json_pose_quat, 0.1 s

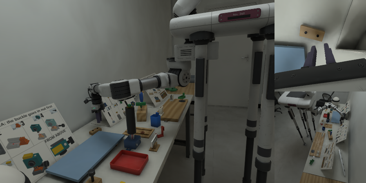R 761 95 80, -1 0 -100, 31 -95 0, 22. Base. Camera 49 978 517, 41 -88 -23, -91 -41 -7
{"arm": {"position": [0.761, 0.095, 0.080], "rotation": [0.002, 0.988, 0.156, -0.004], "gripper": 0.022}, "base": [0.000, 0.000, 0.000]}

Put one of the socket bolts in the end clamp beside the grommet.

{"arm": {"position": [0.774, 0.103, 0.056], "rotation": [0.001, 0.988, 0.156, 0.000]}}
